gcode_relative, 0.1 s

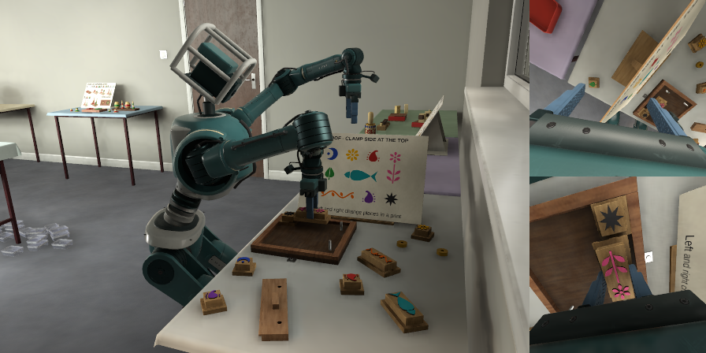R 344 -42 64, 0 0 -100, 34 94 0, 39. L 503 211 324, 0 0 -100, 0 -100 0, 110. Base. Camera 265 -1355 580, -5 96 -29, 100 4 -4

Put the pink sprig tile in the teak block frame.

T1 G91 G1 X1.9 Y1.1 Z-1.2 A0.0 B0.0 C0.0 S28.8
